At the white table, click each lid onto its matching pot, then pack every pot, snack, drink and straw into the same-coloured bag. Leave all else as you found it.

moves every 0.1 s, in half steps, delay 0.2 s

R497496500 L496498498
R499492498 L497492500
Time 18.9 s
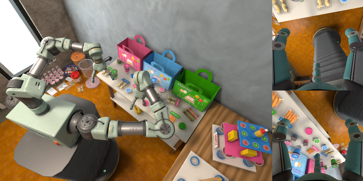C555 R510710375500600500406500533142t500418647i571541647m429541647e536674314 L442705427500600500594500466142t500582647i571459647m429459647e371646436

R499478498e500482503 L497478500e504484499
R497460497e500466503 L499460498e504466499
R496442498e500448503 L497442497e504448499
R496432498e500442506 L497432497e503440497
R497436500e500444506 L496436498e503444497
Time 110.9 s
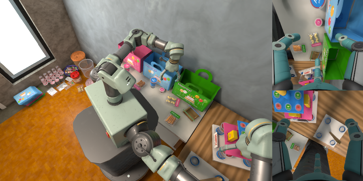C555 R617665286530595499436519425142t500418647i571541647m429541647e577644230 L563703419500600501515499599099t500558647i550471647m450471647e503647459

L566618426499472498500
L570612449500478500500
L563594469500486500500
L554574482500490500500
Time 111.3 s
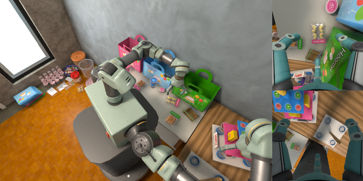C555 R617665286530595499436519425142t500418647i571541647m429541647e577644230 L574723403500600500496500600099t500558647i550471647m450471647e517662448

L537550491
hold
hold
L498500501
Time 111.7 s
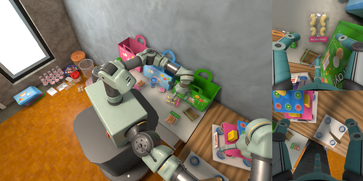C555 R617665286530595499436519425142t500418647i571541647m429541647e577644230 L583735400499600500491500600099t500558647i550471647m450471647e524671439

hold
hold
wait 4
L496528501
L497558503
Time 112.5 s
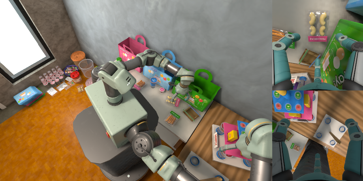C555 R616665286530595499436519425142t500418647i571541647m429541647e577644230 L583736400500600500491500600099t500558647i550471647m450471647e524672438

L496582501
L497584500
L497570500
L497552500t500495500i497502500m504502500
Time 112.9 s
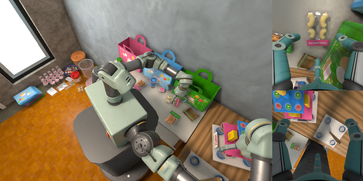C555 R616665286531595499436519425142t500418647i571541647m429541647e577644230 L583745400499600500491500600099t500558647i550471647m450471647e524677438

L497530500t500487500i490506500m510506500
L497514500m510506500
Li491505500m504503500
L497502500t500506500i501500500m504503500
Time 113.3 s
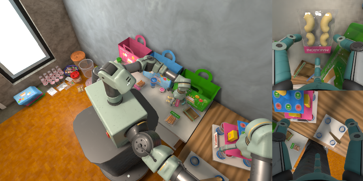C555 R616665286530595499436519425142t500418647i571541647m429541647e577644230 L583754400499600500491500600086t500551647i545474647m456475647e523683436

Lt500498500i497503500
Lt500494499i493505499m507504499
Li494505499
Lt500492499i493506499m505503499
